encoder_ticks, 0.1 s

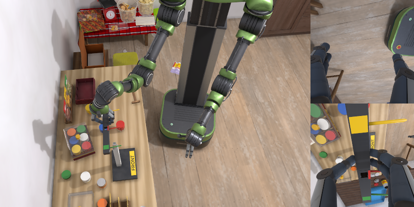R joints 22 52 79 -24 -106 -137, 668 -483 333, 3 14 -99, -26 96 13, 23, tips 0 -20 144, 12 20 146, -12 20 146. L joints -23 42 36 16 -114 25, 567 -19 -14, 0 0 -100, -100 0 0, 126, tips 0 75 145, 12 -74 147, -12 -74 147. Torso joints 595. Base. Camera 1348 -169 1561, -56 -5 -83, -13 99 3
2297,2635,2944,1769,847,487,23,0,-20,144,12,20,146,-12,20,146,1783,2522,2456,2231,749,2333,126,0,75,145,12,-74,147,-12,-74,147,595,0,0,2048

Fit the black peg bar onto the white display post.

2213,2671,2866,1712,871,563,8,0,9,129,12,-6,136,-12,-6,135,1783,2521,2458,2232,748,2333,126,0,75,145,12,-74,147,-12,-74,147,595,0,0,2048
